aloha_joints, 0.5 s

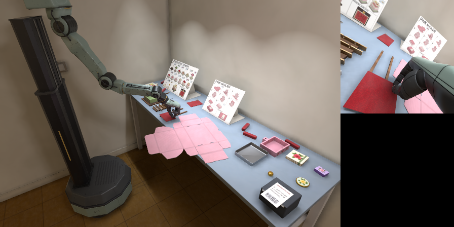R joints 16 24 59 20 -50 -34, 710 -104 32, 0 0 -100, 98 18 0, 0, tips 20 47 148, 22 65 150, 8 52 86, -13 49 76. Torso joints 784. Base. Camera 507 -1412 824, 12 86 -50, 99 -16 -5
[0.275, 0.418, 1.025, 0.346, -0.878, -0.597, 0.00, 0.020, 0.047, 0.148, 0.022, 0.065, 0.150, 0.008, 0.052, 0.086, -0.013, 0.049, 0.076, 0.784, 0.000, 0.000, 0.000]

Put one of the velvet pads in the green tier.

[0.275, 0.404, 1.117, 0.326, -0.952, -0.564, 0.00, 0.021, 0.055, 0.147, 0.023, 0.057, 0.148, 0.008, 0.053, 0.080, -0.013, 0.049, 0.071, 0.784, 0.000, 0.000, -0.001]
